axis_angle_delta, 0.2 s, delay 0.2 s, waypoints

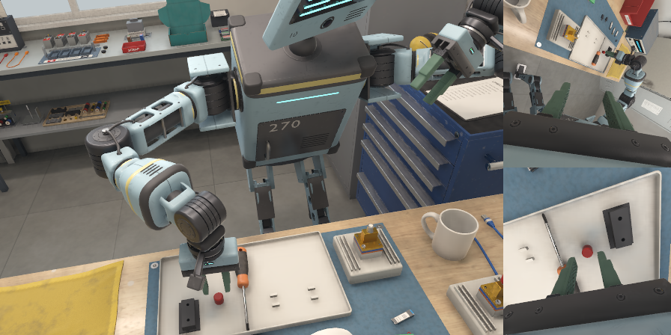R 544 -320 57, 0 0 -100, -10 -99 0, 34. L 402 171 359, 16 -69 -71, 16 -69 71, 55. Base. Camera 1041 -293 740, -78 11 -61, 20 98 -7

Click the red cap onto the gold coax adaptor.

right position: 0.0 0.0 -3.3; rotation: 0.54 -0.83 -0.18 0.2
left position: 0.0 0.0 0.0; rotation: -0.92 -0.10 -0.38 0.7
base: 0.0 0.0 0.0
